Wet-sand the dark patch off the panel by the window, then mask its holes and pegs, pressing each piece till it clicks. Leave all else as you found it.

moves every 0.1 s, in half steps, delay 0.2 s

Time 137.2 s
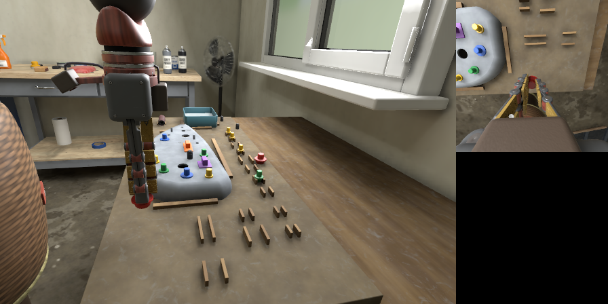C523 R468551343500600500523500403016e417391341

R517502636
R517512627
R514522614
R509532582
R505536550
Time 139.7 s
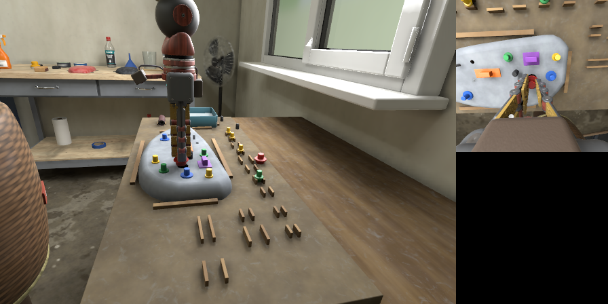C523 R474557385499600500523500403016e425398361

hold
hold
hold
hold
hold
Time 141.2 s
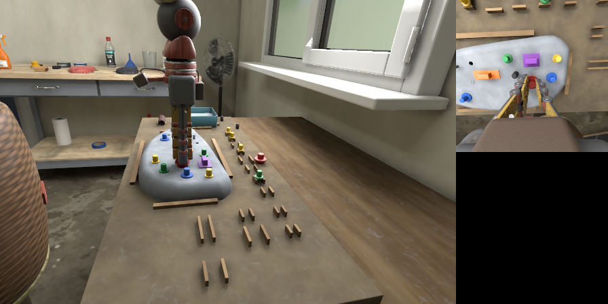C523 R475559385499600500523500403016e428400362

R493522495
R490532494
R488540494
R486544493
R486544493
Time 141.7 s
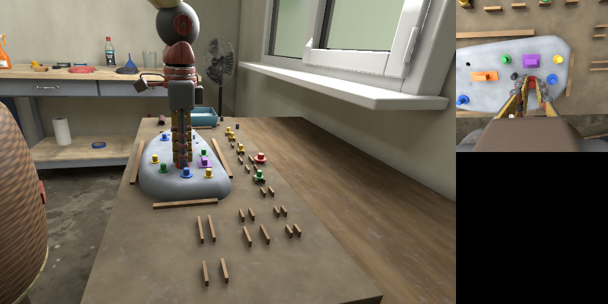C523 R475561385500600501523501403016e429401362

hold
hold
R491524496
R495506497499500504512
R498500498
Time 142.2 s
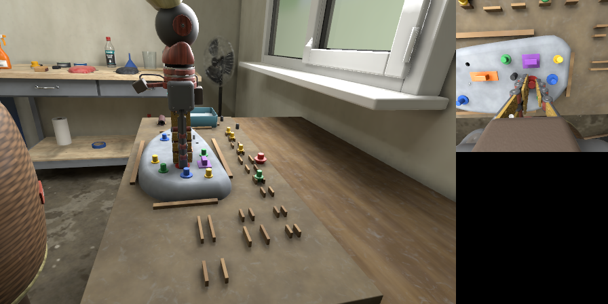C523 R475561385501600501523501403016e429402362

R498496498
hold
hold
hold
hold
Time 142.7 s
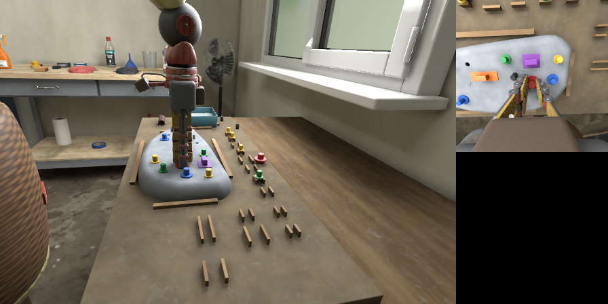C523 R475561385499600500523500403024e429401362

hold
hold
R498478498502500500495
R502460498
R526454498
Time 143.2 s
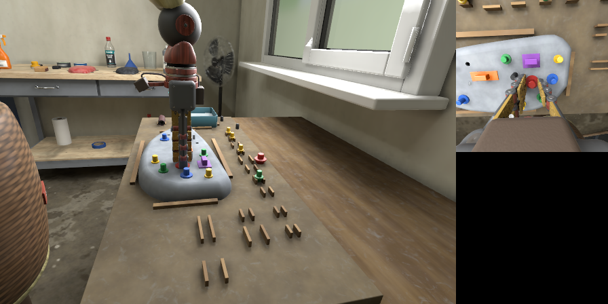C523 R475561385499600500523500403028e428400362

R551468501
R589482504498500500500
R614490505
R628496503
R628500503
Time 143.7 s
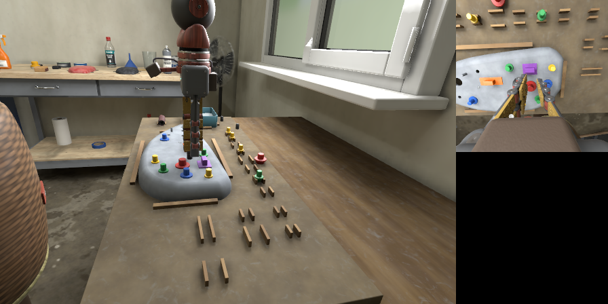C523 R488553386499600500523501403023e433401361

R620512503
R605522503
R572534502
R539536501
R511524502
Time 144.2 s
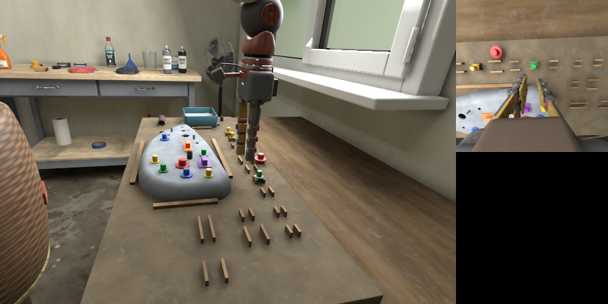C523 R518557387498600500523501403023e450415362

hold
R496496501
hold
hold
hold
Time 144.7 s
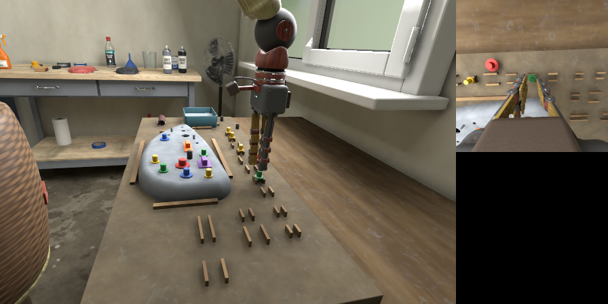C523 R521561387499600500523501403023e452417363

hold
hold
hold
hold
R498496500
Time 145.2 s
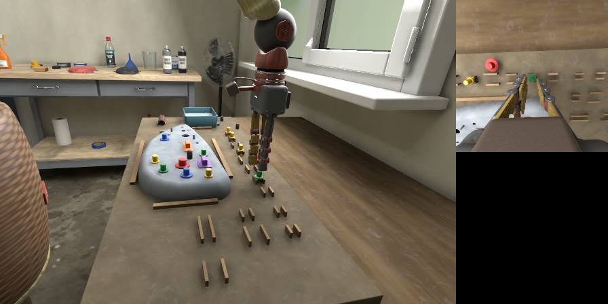C523 R521562388499600500523501403023e452417363

hold
hold
R498506500
R498518498
R498524498
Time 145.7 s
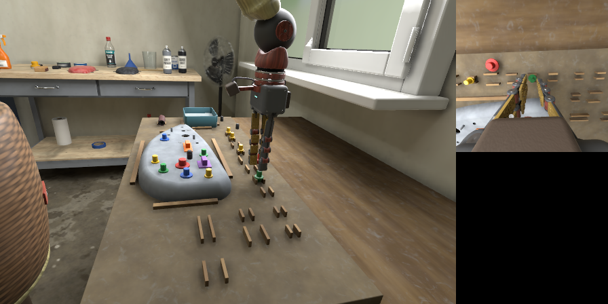C523 R521561388499600500523501403023e452418363

R500522498500500500477
R498514500
R498508498
hold
hold
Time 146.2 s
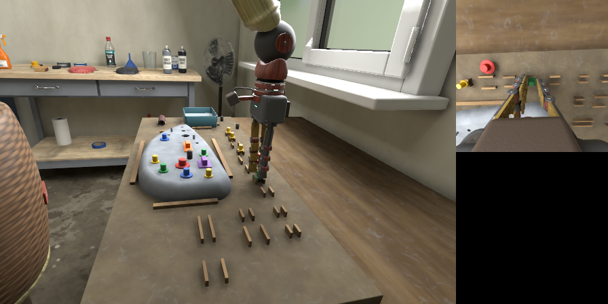C523 R522567388499600500523501403023e454421363

hold
hold
hold
hold
R496484501
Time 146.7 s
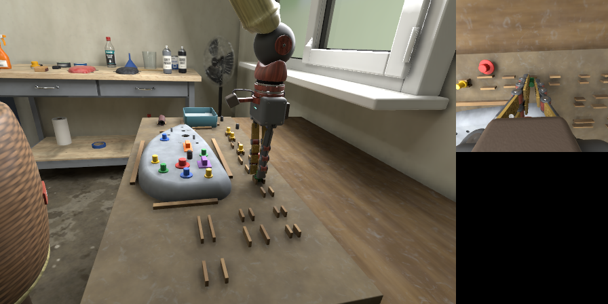C523 R522567387499600500523501403010e454421363

R496468501
R490446510
R476434522
R453432548
R430444571
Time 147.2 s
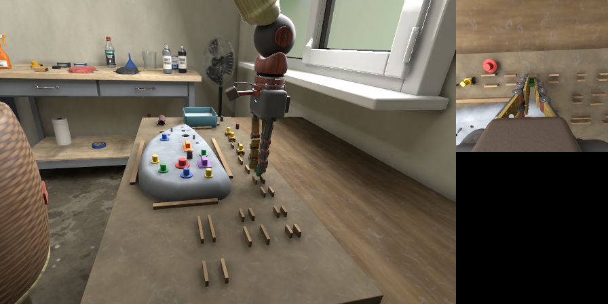C523 R521561389499600501523501403010e450415363

R414460592
R408476599
R406488600
R406494600
R406496600
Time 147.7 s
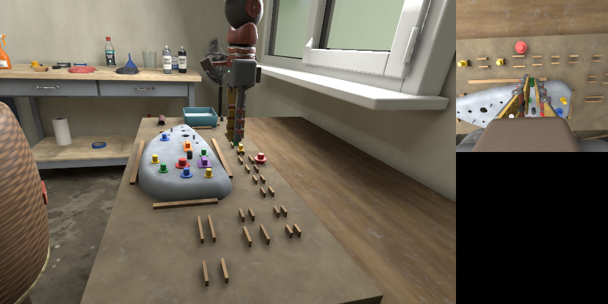C523 R502550408500600500523500403010e436406373

R406498600
R405502598
R407504597
R411510594
R419518584
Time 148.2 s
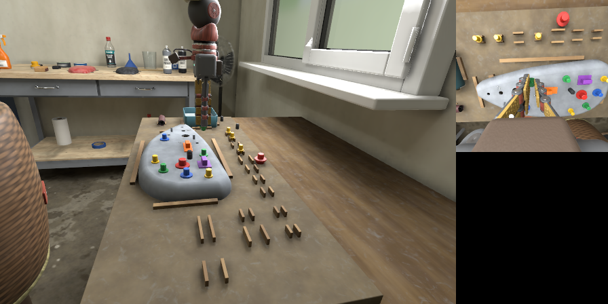C523 R478550434500600499523499403010e424405385

R440528561
R463530537
R485520516
hold
R500498498
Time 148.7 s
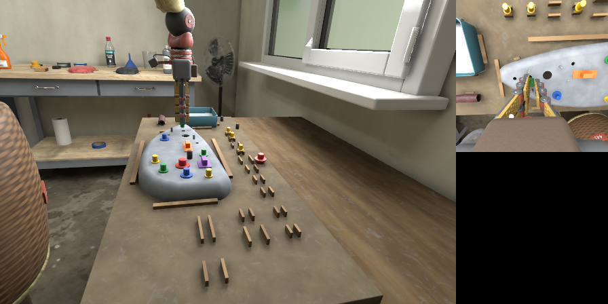C523 R462556450499600499523499403010e419409395

hold
hold
hold
hold
R503496495
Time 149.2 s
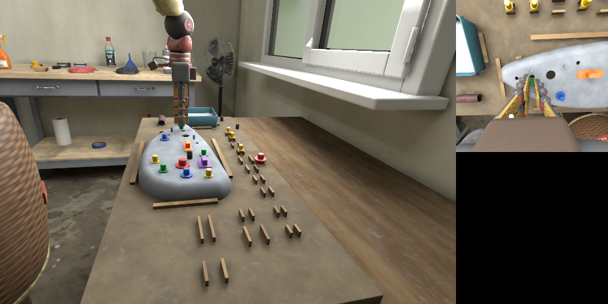C523 R462557451499600500523500403010e420409395

hold
hold
hold
hold
hold
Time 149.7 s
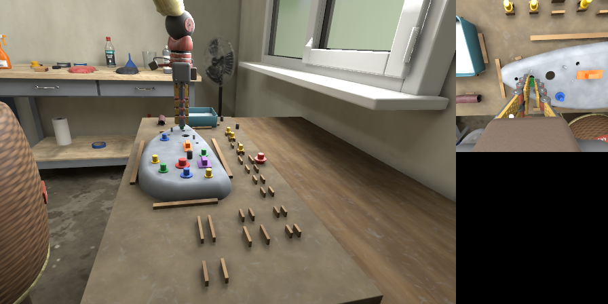C523 R463557450499600500523500403010e420409395

hold
R503498497
R506500499
hold
R502500500
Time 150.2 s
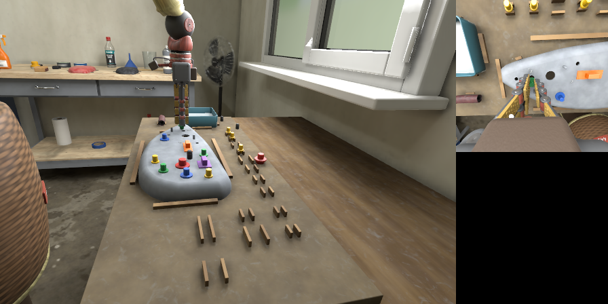C523 R463557450499600500523500403010e420410395

R500502498
R500506498
R500510498
R499514496
R497520495
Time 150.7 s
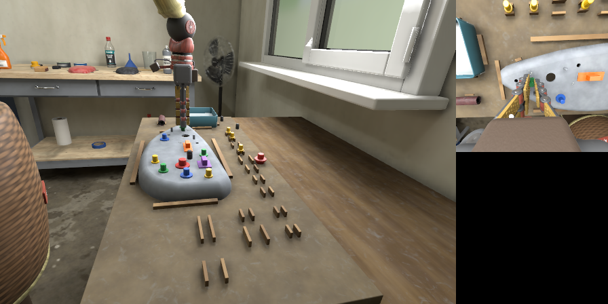C523 R464559451499600500523500403010e421411396

R496528493
R494532491
R491540490
R491546488
R489544486
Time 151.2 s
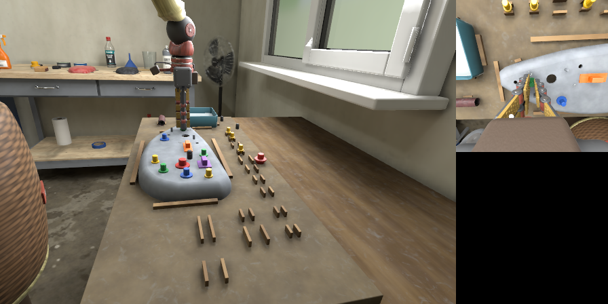C523 R464560450500600501523501403010e422412397

R489544486
hold
hold
R494522491
R497506495498500502513
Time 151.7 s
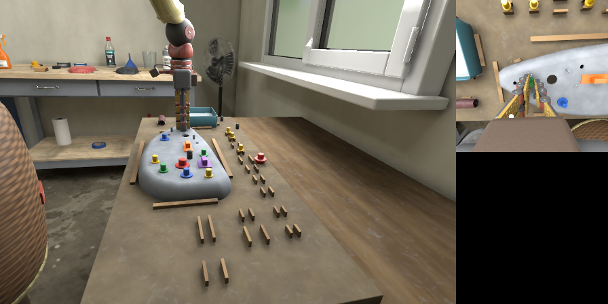C523 R464562450500600501523501403010e422413397

R497500497
R497496497
hold
hold
hold
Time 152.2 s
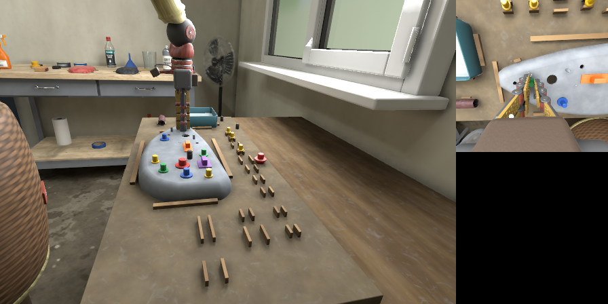C523 R464562451499600500523500403011e421412396

hold
hold
hold
hold
hold
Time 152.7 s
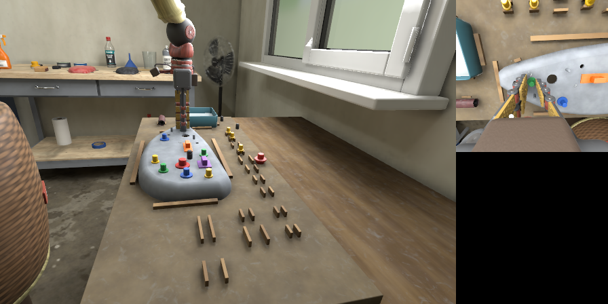C523 R463561450499600500523500403022e421412396

hold
R502480498
R503464497
R523460501
R544474504
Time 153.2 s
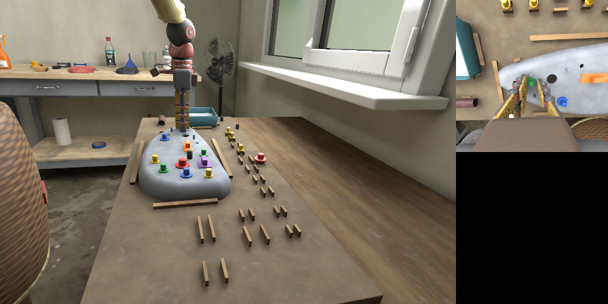C523 R464560450499600500523500403023e421410395

R577486513
R600496516
R613498517
R615500517
R608504514
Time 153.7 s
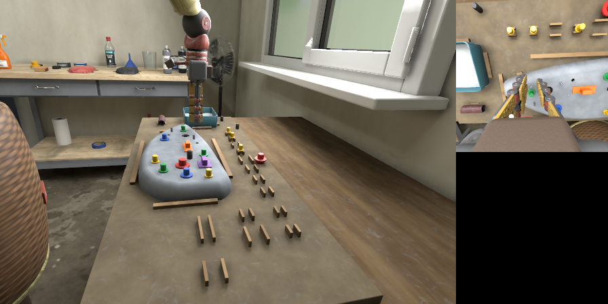C523 R480556454498600500523500403023e430416396

R593514513
R565524508
R538526506
R515516501
hold
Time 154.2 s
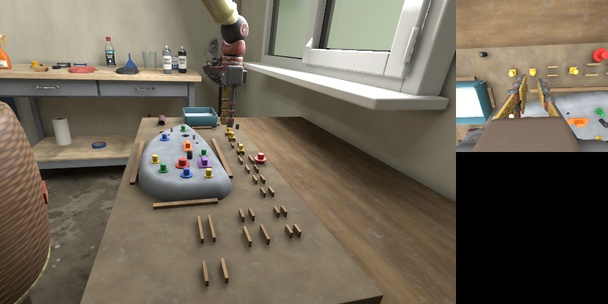C523 R503560458498600500523500403023e442429399

R497496497
hold
hold
hold
R501508496
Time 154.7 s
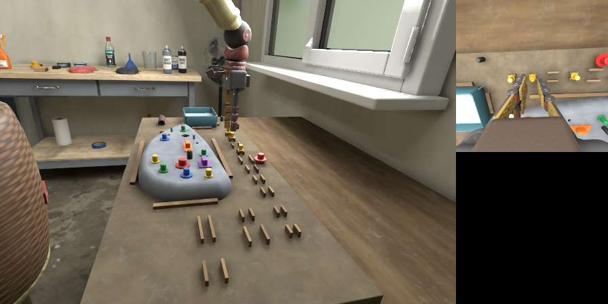C523 R504561458499600500523501403023e442429399

R501518496
R501524494
R502522498500500500477
R499516496
R497508497
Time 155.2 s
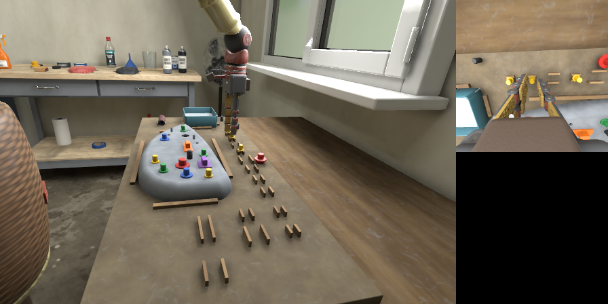C523 R505565458499600500523501403023e444432400

R498500498
hold
hold
hold
hold
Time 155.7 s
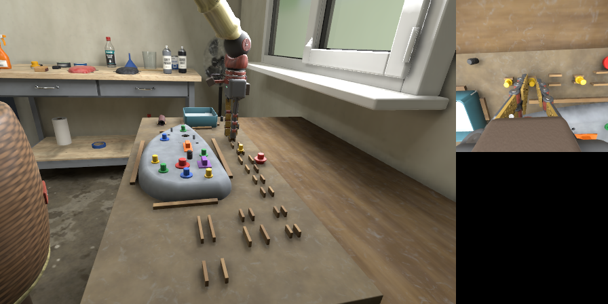C523 R504568458499600500523500403012e444434400

hold
hold
hold
hold
R499494496
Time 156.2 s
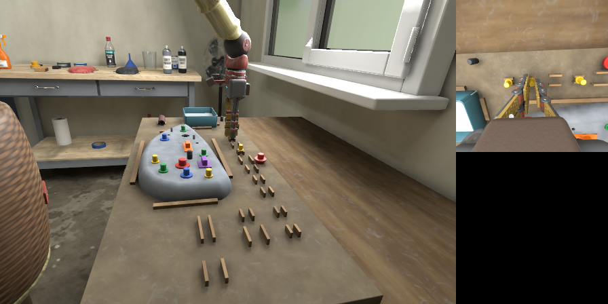C523 R505568458499600500523500403010e444434400

hold
hold
hold
R499484496
R497470497
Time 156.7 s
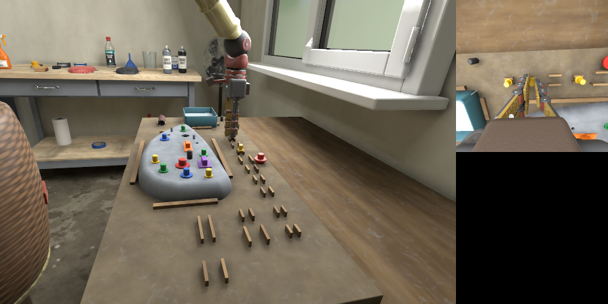C523 R504567457499600500523500403010e444433400

R486454493
R468452487
R441454477
R414464466
R396478458
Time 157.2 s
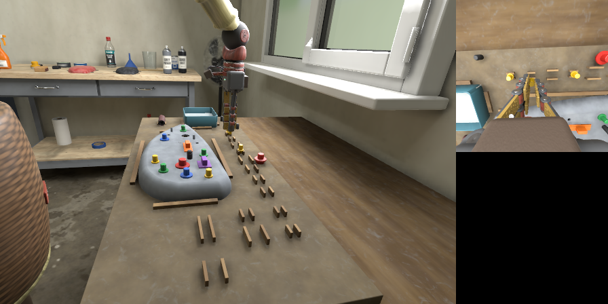C523 R501559456499600500523501403010e438424397

R387486456
R383494455
R385496457
R392498457
R403500461
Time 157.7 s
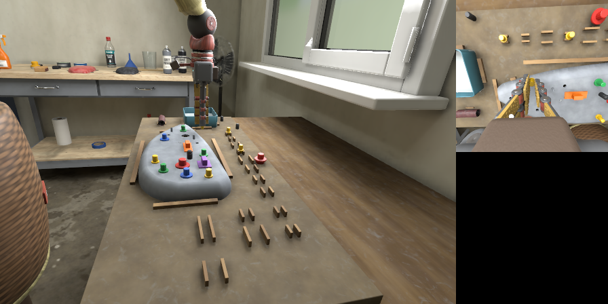C523 R474555446500600500523500403010e423409391

R425504468
R448506479
R473504488
hold
hold
